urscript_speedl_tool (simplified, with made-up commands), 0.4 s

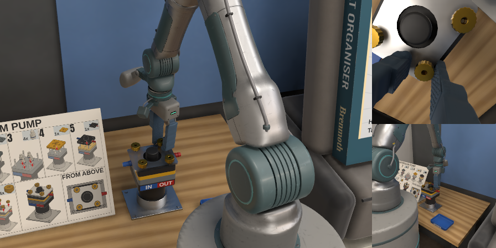R -32 904 1163, 0 100 -1, -62 0 79, 31. Base. Camera 1086, 3 59 81, 100 -5 0

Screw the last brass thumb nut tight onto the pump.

speedl(in_tool([0.000, 0.005, -0.014, 0.00, 0.00, 0.00]), a=5)
rq_move(166)
set_base([0.000, 0.000, 0.000])
